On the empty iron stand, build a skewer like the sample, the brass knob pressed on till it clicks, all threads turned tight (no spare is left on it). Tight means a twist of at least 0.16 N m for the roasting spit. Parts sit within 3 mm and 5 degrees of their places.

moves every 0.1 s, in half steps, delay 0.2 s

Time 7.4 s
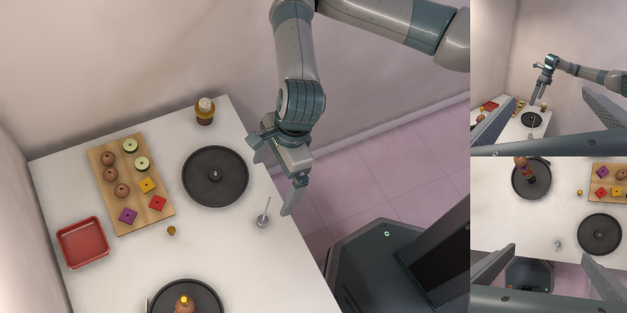C563 R534753361494599487463510592128e547697454 L601692284440507579572462558128e684759218

R511532519515498494500e490490482
R510526518513498494500e491490484 L503498501
R509522516511498495500e492490486
R507516512509500496500e493494488
R507512510e495494489
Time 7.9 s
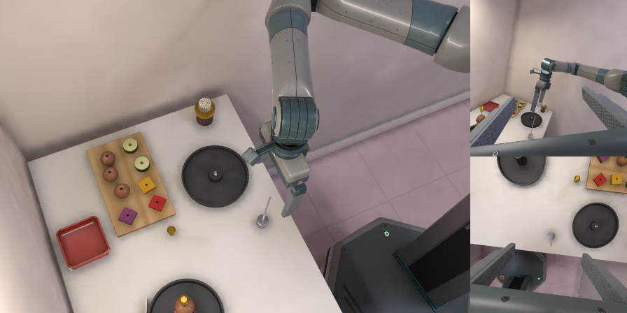C563 R536760364499600497462503592128e545694451 L601692284440507579572462558128e685759218

R505506507504500500500
hold
hold
R503498501500500500500
hold
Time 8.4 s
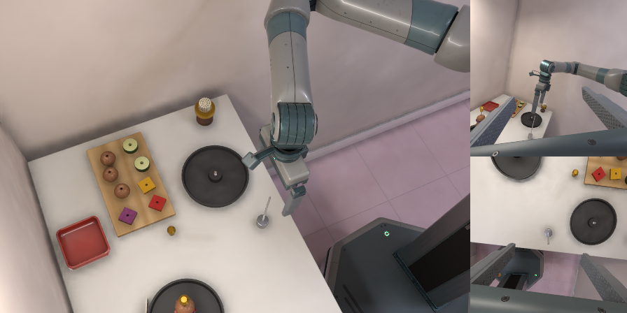C563 R536762366500600500462500592128e545693450 L601692284440507579572462558128e685759219

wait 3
R504498500
hold
R504496500
hold
hold
R503498501
hold
R503506501500500500460
R503526501500500500460
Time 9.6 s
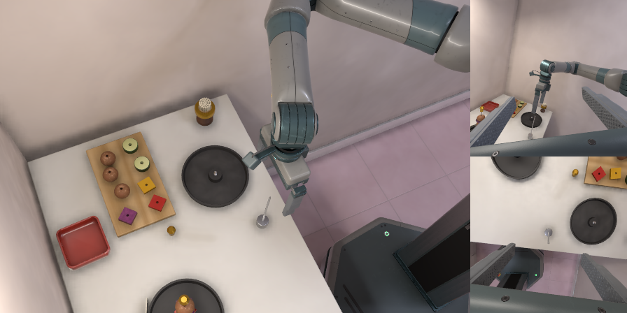C563 R536762366500600500462500592128e545693450 L601692284440507579572462558128e685759219

R502552499500500500460
R502578499500500500460
R502596499500500500460
R502602499500500500467
R502596499
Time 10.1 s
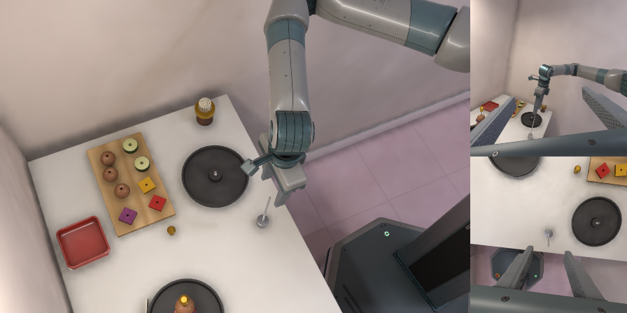C563 R536773365500600500462500592048e545698450 L601692284440507579572462558128e685759219

R503582501
R503566501
R503554501e499518492
R502540499
R503526501
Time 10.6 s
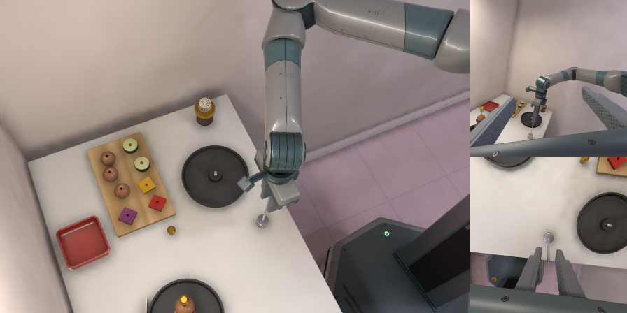C563 R536790365501600500462500592027e545705448 L601692284440507579572462558128e685759219

R502512499499500503474
R503506501
hold
R503502501500500500500
hold
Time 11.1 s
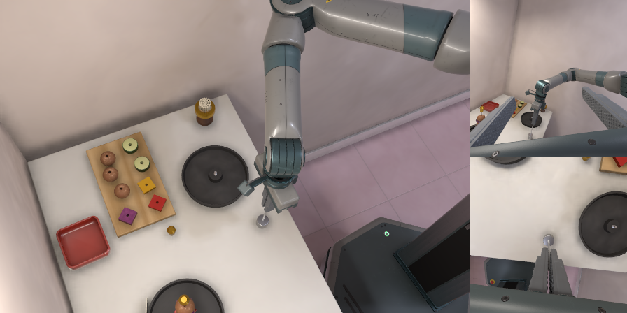C563 R536793365500600500462500592005e545706448 L601692284440507579572462558128e685759218

hold
hold
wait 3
R503482501
R501458502
R491426510500496500500
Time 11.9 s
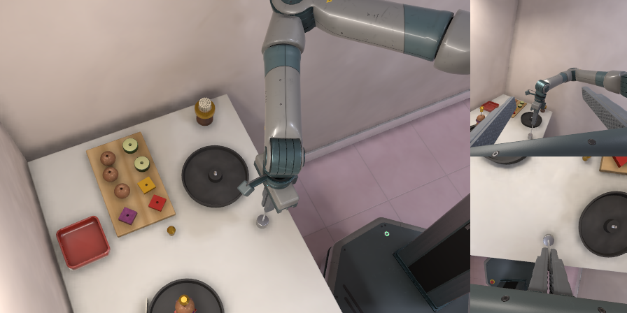C563 R536793365500600500461500592005e545706448 L601692284440507579572462558128e685759219

R480410524500492500500
R458420549500484500500
R436444569500476500500
R420470587500472500500
R411486593500470500500
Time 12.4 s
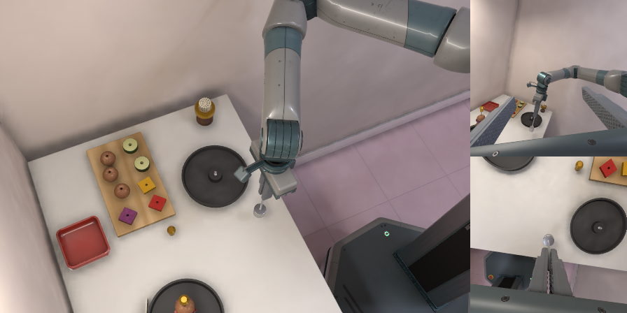C563 R531779371500600500455500589005e547699454 L601692284440507579572462558128e685759218

R411496593500470500500
R414502589501472502500
R427508579501480502500
R438512568501488502500
R451512554501494502500
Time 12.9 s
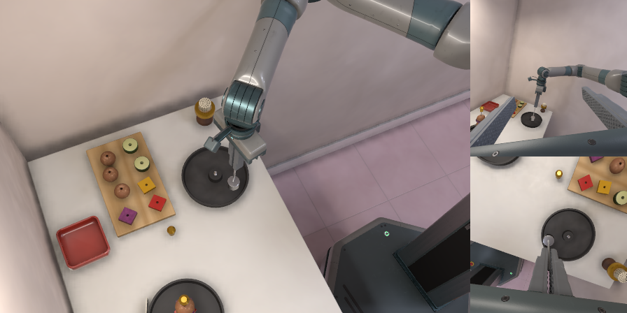C563 R513779390501600500438501579005e553696463 L601692284440507579572462558128e684759219

R464512542
R478508525
hold
R499498503
hold
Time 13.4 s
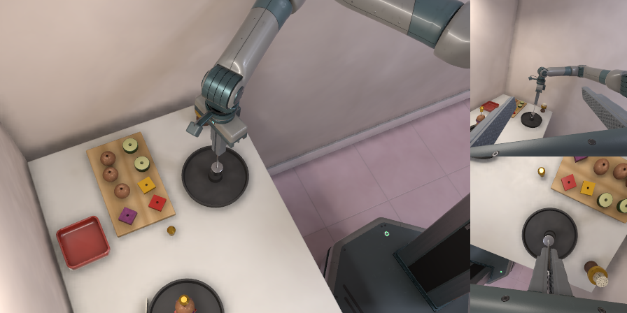C563 R505781398500600500436500577005e555697465 L601692284440508579572462558128e684759219

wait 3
Re497492497
R504496498
hold
hold
R504496498
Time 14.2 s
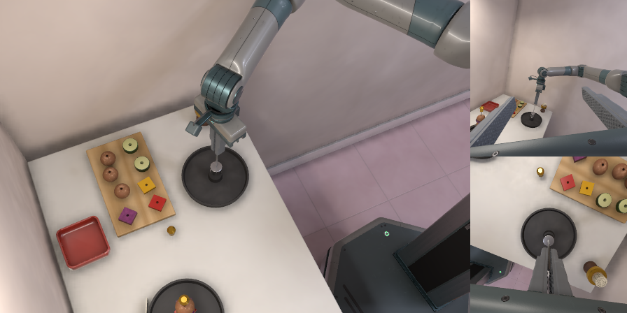C563 R505781398500600500436500577005e554696465 L601692284440507579572462558128e684759218

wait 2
R502498499
R500502500
R500504500
R503506501
R503508501
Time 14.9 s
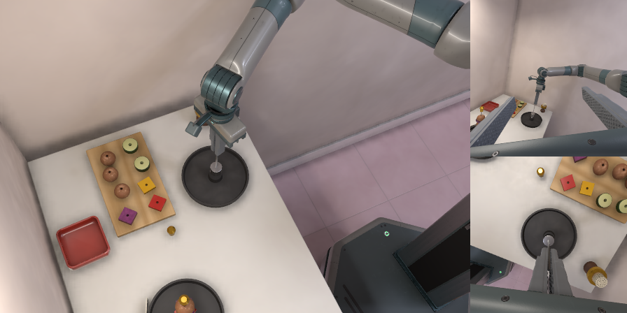C563 R505782398500600500436500577005e554696465 L601692284440507579572462558128e684759218

R504510500
R502510499
R504510498
hold
hold
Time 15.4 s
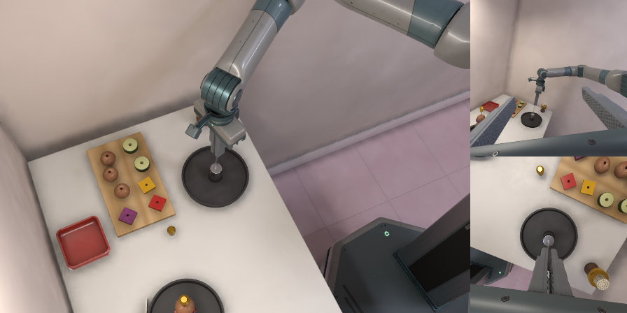C563 R505784398500600500436500577005e554697464 L601692284440507579572462558128e684759218

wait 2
R503500501
R502504499500506500500
R502506499500544500500
R504502498500588500500
R504500498500624500500
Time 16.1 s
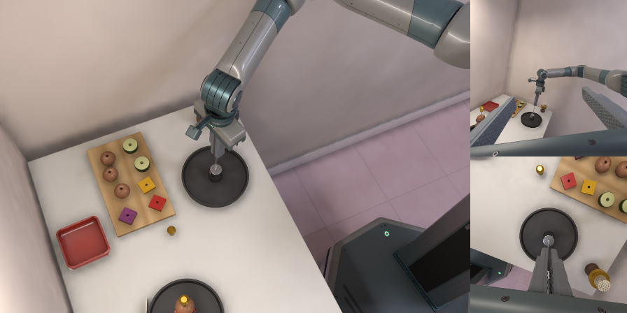C563 R505786398500600500437500578005e554697464 L601692284440507579572462558128e684759218

R504500498500640500500
R504500498500644500500e499504498
R502500499500646500500
R502500499500646500500
R502500499500646500500
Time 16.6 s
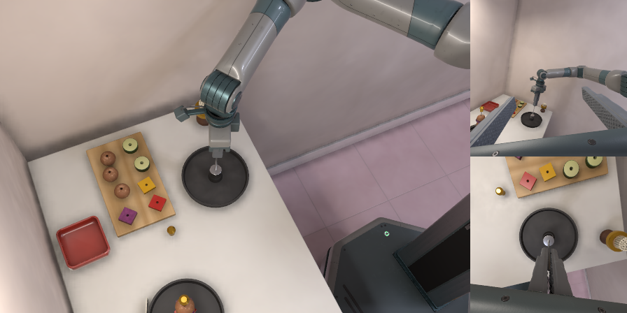C563 R505786398500600500508500600005e554698464 L601692284440507579572462558128e684759218

R502500499500646500500e495502493
R502500499500646500500
R503500501500646500500
R503500501500646500500
R503500501500646500500
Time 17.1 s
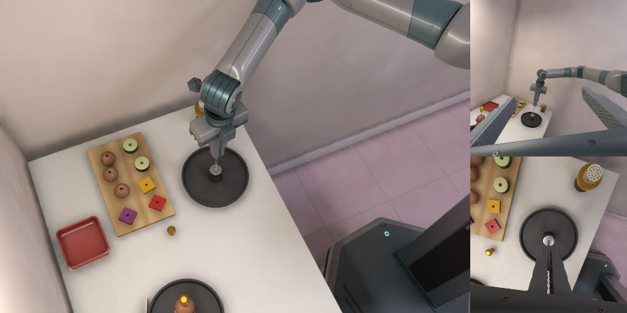C563 R505786397500600500589500546005e554698464 L601692284440507579572462558128e684759218

R503500501502646499500
R503500501502646499500e495500493
R503500501500644500500
R503500501500644500500
R505500502500646500500
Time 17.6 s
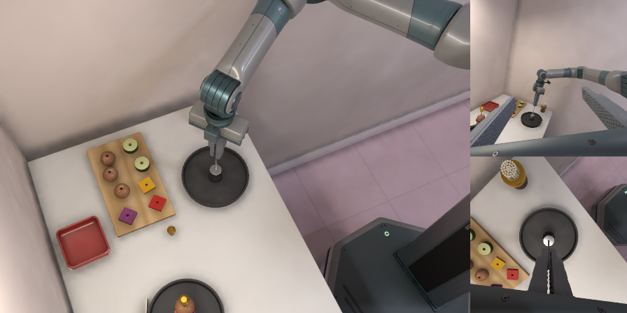C563 R505786397500600500580500440005e554699464 L601692284440507579572462558128e684759218

R505500502500646500500
R505500502500646500500
R505500502500646500500e498506496
R504500500500646500500
R504500500500646500500
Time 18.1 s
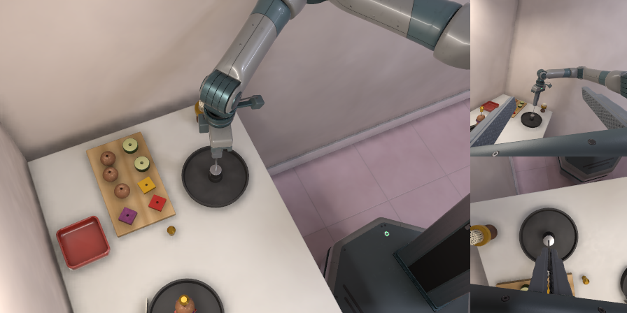C563 R504786398500600500491500400005e555700465 L601692284440507579572462558128e684759218

R504500500500646500500e499502498
R504500500500646500500
R504500500500646500500
R506500499500644500500
R506500499500638500500
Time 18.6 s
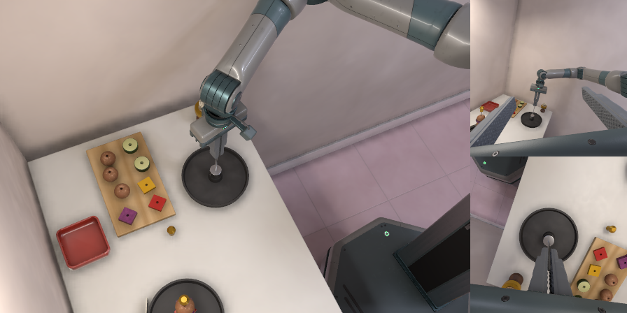C563 R505786398500600500411500455005e555701465 L601692284440507579572462558128e684759218

R504500500500602500500
R504500500500560500511
hold
R504500498500508500500
hold
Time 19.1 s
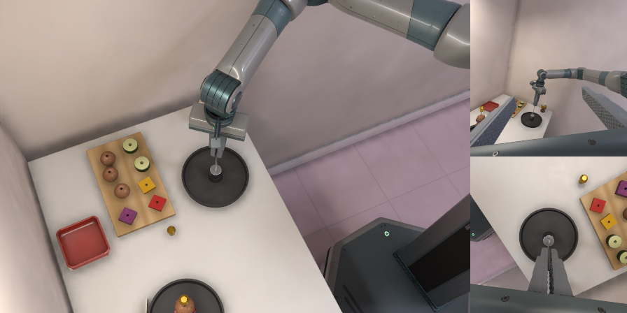C563 R505786398500600500404500528005e555702465 L601692284440507579572462558128e684759218

hold
hold
hold
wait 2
R502496499500454500500e497494497
R502496499500408500500
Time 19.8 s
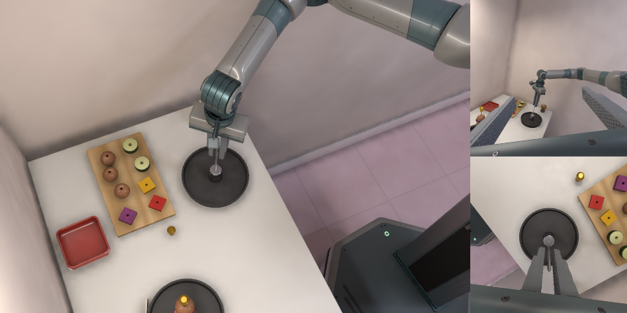C563 R505786398500600500405500530016e555702465 L601692284440507579572462558128e684759218

R502496499500368500500
R502496499500356500500
R504498498500352500500e497494497
R502498499500350500500
R503498501500350500500
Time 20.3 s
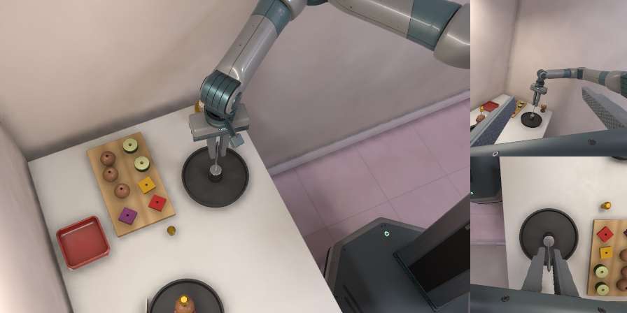C563 R505786398500600500412500453016e555701464 L601692284440507579572462558128e684759218

R503496501500350500500
R504498500500352500500
R504498500500352500500
R504498498500350500500e496496495
R502496499500350500500
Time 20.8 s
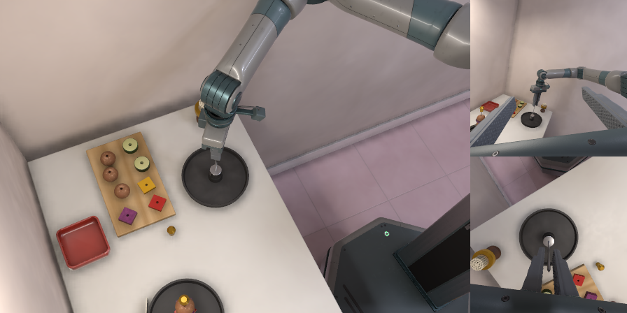C563 R505786398500600500496500400016e555700465 L601692284440507579572462558128e684759218

R502496499500350500500
R503498501500350500500
R502498499500350500500e496496495
R502498499500350500500
R502496499500352500500
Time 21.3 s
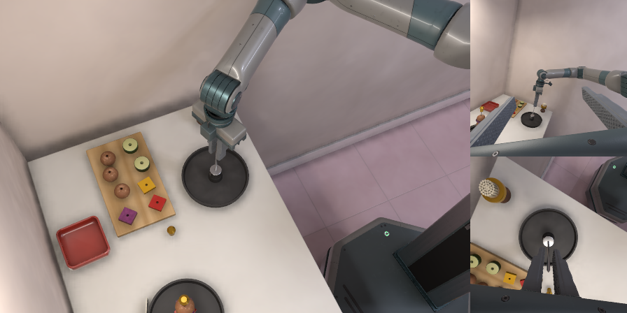C563 R505786398500600500585500447016e555700464 L601692284440507579572462558128e684759218

R504498498501352502500
R504498500501352502500
R504498500500350500500e497494497
R503498501500350500500
R502498499500350500500
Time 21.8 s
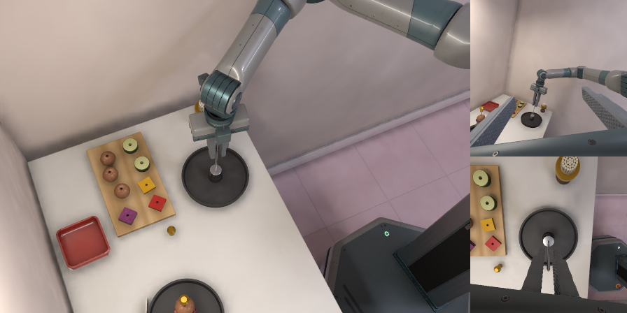C563 R505786398500600500589500546016e554699464 L601692284440507579572462558128e684759218

R502496499500350500500
R502496499500350500500
R502496499500350500500e496494495
R503498501500352500500
R503498501500352500500
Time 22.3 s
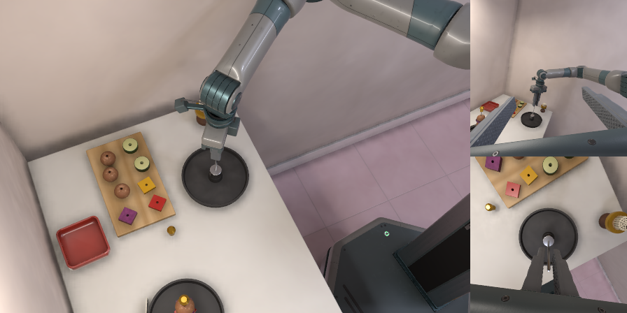C563 R505786398500600500505500600016e554698464 L601692284440507579572462558128e684759218

R504498500500358500500
R502498499500396500500
hold
hold
R504498500500494500484
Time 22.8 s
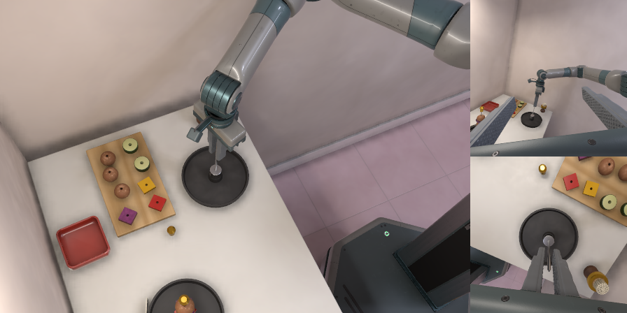C563 R505786398500600500428500570016e554698464 L601692284440507579572462558128e684759218

R504496500
hold
hold
R504496500500508500500
R504496500500548500500
R504496500500592500500e496496495
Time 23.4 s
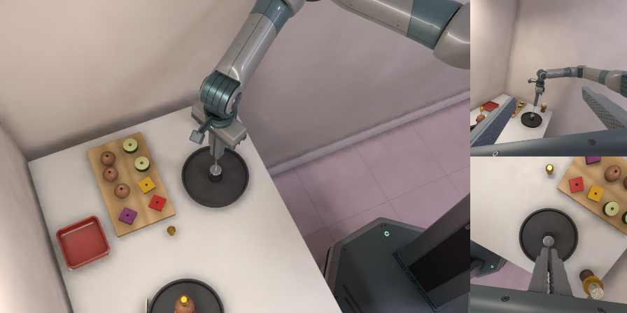C563 R505786398500600500426500568005e554698464 L601692284440507579572462558128e684759218

R504496500500628500500
R504496500500644500500
R504496500500648500500
R504496500500650500500
R504496500500650500500
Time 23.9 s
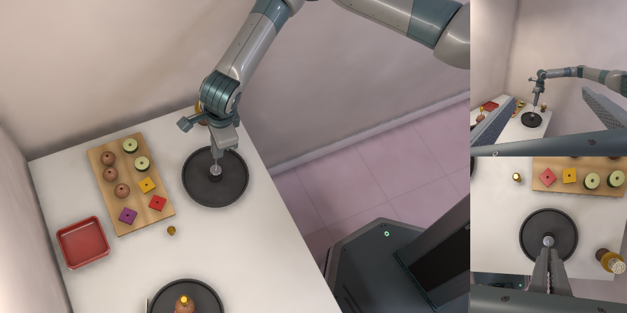C563 R505786398500600500486500599005e554698464 L601692284440507579572462558128e684759218

R504496500500650500500
R504496500500650500500e495500493
R504496500500650500500
R504496500500650500500
R504498500500650500500
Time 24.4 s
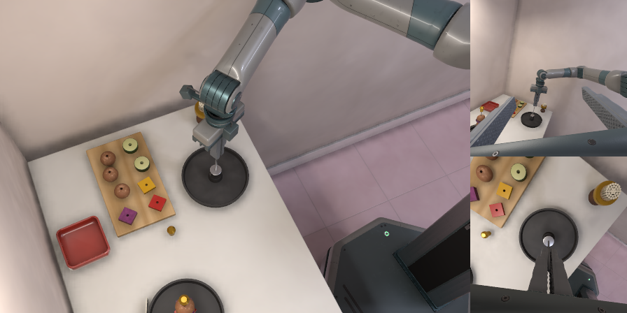C563 R505786398500600500578500562005e554698464 L601692284440508579572462558128e684759218

R504498500500648500500
R504498500500648500500
R504496500500650500500e495500493
R504496500500650500500
R504496500500650500500
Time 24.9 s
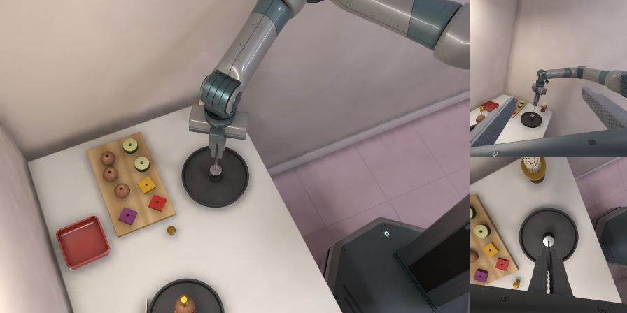C563 R505786398500600500593500464005e555699465 L601692284440507579572462558128e684759218

R504496500500648500500
R504496500500648500500
R504496500500650500500
R504496500500650500500
R504496500500650500500e495500493
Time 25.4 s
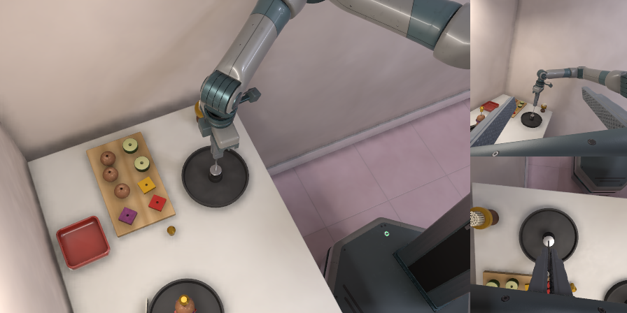C563 R505786398500600500516500401005e555700465 L601692284440507579572462558128e684759218

R504498500500648500500
R504498500500648500500
R504498500500650500500
R504498500500650500500
R504496500500650500500
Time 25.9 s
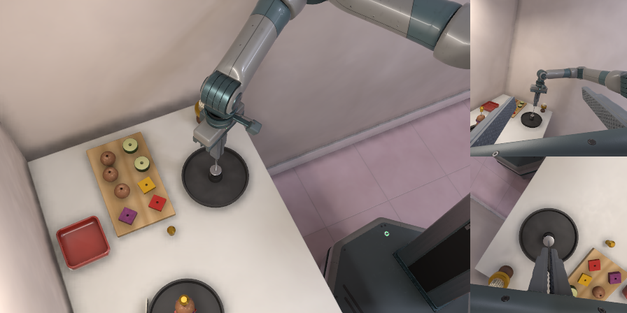C563 R505786398500600500423500436005e555701464 L601692284440507579572462558128e684759218

R504496500500642500500e499502498
R504496500500604500500
R504496500500560500511
R504496500500526500500
hold
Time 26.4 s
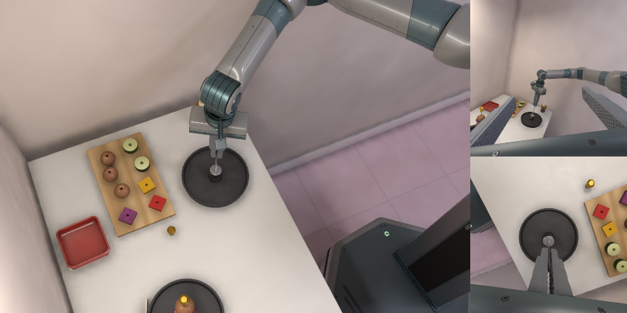C563 R505787398500600500403500523006e555701465 L601692284440507579572462558128e684759218

hold
hold
hold
R502498499
hold
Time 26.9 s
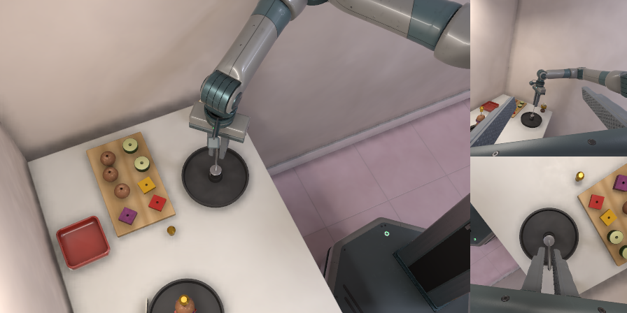C563 R505786398500600500405500530016e555701465 L601692284440507579572462558128e684759218

hold
R502498499500454500500
R502498499500408500500
R502498499500368500500
R504498498500354500500
R504496498500352500500e497494497
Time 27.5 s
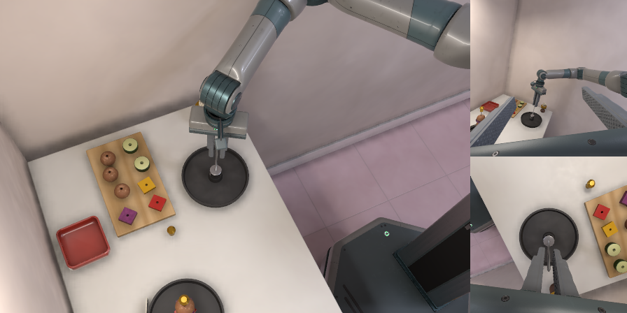C563 R505786398500600500400500492016e555701464 L601692284440507579572462558128e684759218

R504496498500350500500
R502496499500352500500
R503498501500350500500
R503498501500350500500
R503498501500350500500e496496495
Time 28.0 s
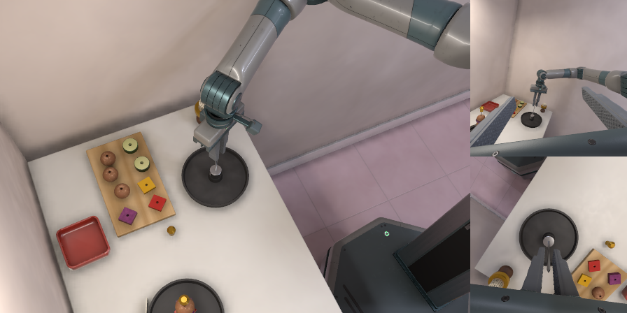C563 R505786398500600500456500410016e555701464 L601692284440507579572462558128e684759218

R503496501500350500500
R502496499500352500500
R504498498500352500500
R504498498500352500500e496498495
R504498498500350500500
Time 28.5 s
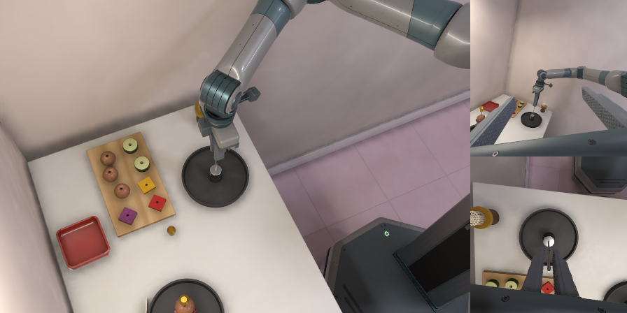C563 R505786398500600500555500417016e555700464 L601692284440507579572462558128e684759218

R503498501500350500500
R502496499500350500500
R503498501500350500500e496494495
R502498499500350500500
R502498499500350500500
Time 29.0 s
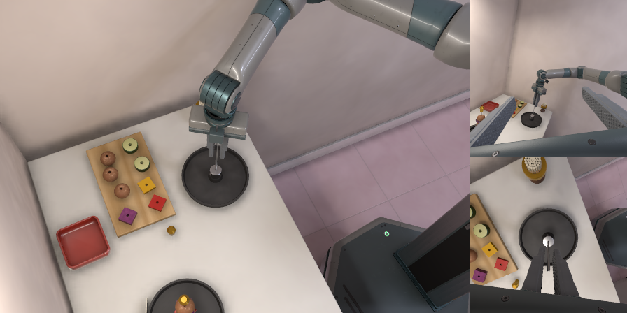C563 R505786398500600500600500496016e554700464 L601692284440507579572462558128e684759218

R502496499498352501500
R504496498498352501500
R504496500498352501500e497494497
R504498500501350502500
R503498501501350502500
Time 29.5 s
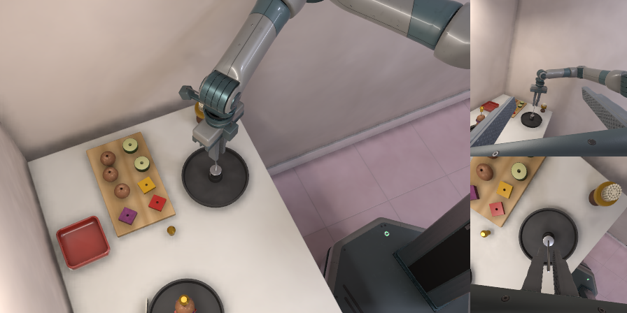C563 R505786398501600500545500589016e554699464 L601692284440507579572462558128e684759218

R502498499500350500500
R502498499500350500500
R502498499500358500500
R503498501500396500500e496496495
hold
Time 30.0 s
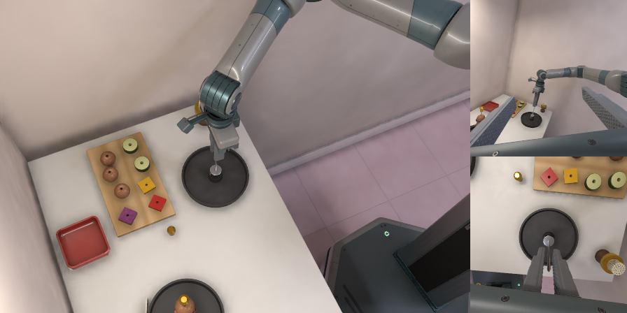C563 R505787398500600500446500584016e554698464 L601692284440507579572462558128e684759218

hold
R502496499500496500484
hold
hold
hold
